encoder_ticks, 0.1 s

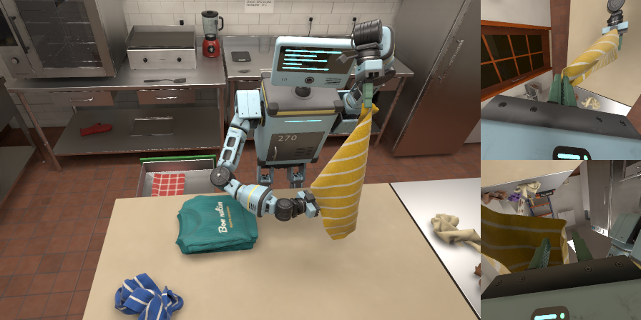R joints 68 27 -65 89 139 -52 -81, 439 51 1058, -25 97 -7, -97 -25 -1, 43. L joints 166 2 -104 45 -63 99 -60, 474 55 1543, 58 0 -82, -80 22 -57, 3. Torso joints 489. Base. Camera 1210 -435 2004, -74 10 -67, 11 99 3
2826,2358,1311,3059,3629,1455,1131,43,3934,2075,863,2566,1337,3179,1361,3,489,0,0,2048

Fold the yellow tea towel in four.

2831,2358,1299,3058,3642,1463,1122,43,3934,2076,863,2566,1336,3179,1361,4,489,0,0,2048
